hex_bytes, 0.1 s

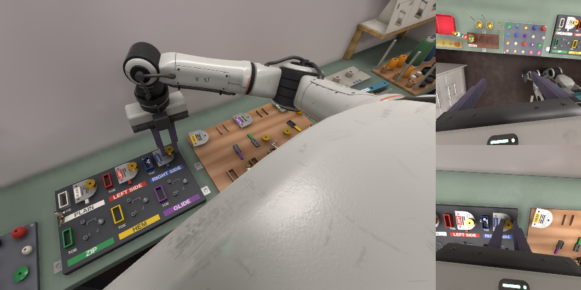R -137 475 356, 0 100 -1, 91 0 41, 24. L -505 206 -144, 0 100 0, 74 0 67, 128. Base. Head -42 52. Camera 511, 0 79 61, 100 0 0

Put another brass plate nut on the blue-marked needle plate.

80080080080A803ADCD9A800800800800800800000800800800800800
